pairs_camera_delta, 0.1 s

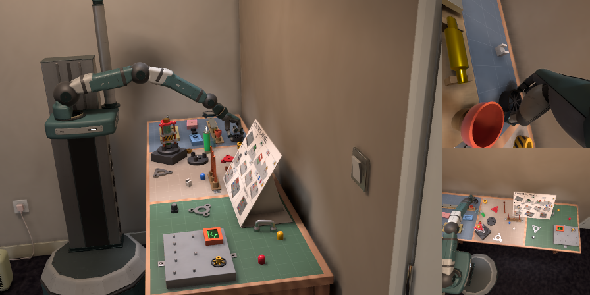R 78 -53 2440, 25 96 7, 79 -25 56, 30, tips 15 16 124, 15 78 125, 6 44 66. Base. Camera 867, -4 -93 -36

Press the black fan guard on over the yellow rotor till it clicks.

position x=-1 y=-32 z=-13 rotation rx=+0.1 ry=+0.0 rz=+0.0 grip=-15 thumb thumb_x=+2 thumb_y=+28 thumb_z=-6 index index_x=+3 index_y=-28 index_z=-7 middle middle_x=+0 middle_y=+0 middle_z=-2
